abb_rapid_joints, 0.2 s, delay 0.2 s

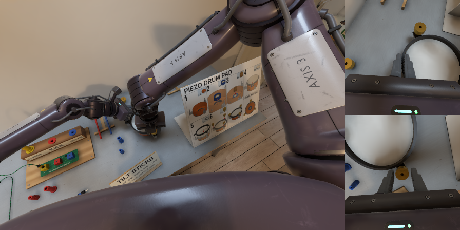R joints 115 -5 -129 102 -46 16 15, 395 37 875, 0 -1 -100, -2 -100 1, 36. L joints 50 58 -70 103 -37 -5 -118, 534 117 867, 39 -59 -70, -84 -55 0, 4. Torso joints 729. Base. Camera 124 -8 1426, 53 -8 -85, -14 -99 0
T_ROB_R: MoveAbsJ [114.9,-4.9,-129.2,101.8,-45.7,16.3,15.4], vmax, fine, tool0;
T_ROB_R: g_MoveTo 36.4;
T_ROB_L: MoveAbsJ [49.8,57.8,-69.9,103.5,-36.7,-5.2,-118.4], vmax, fine, tool0;
T_ROB_L: g_MoveTo 4.1;
Set_torso [729.2];
Set_base [0.0,0.0,0.0];

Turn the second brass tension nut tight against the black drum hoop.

T_ROB_R: MoveAbsJ [116.1,-5.7,-130.3,101.9,-43.9,17.4,-33.8], vmax, fine, tool0;
T_ROB_L: MoveAbsJ [49.9,57.8,-69.9,103.5,-36.8,-4.9,-118.3], vmax, fine, tool0;
T_ROB_L: g_MoveTo 0.0;
Set_base [0.0,-0.1,0.0];
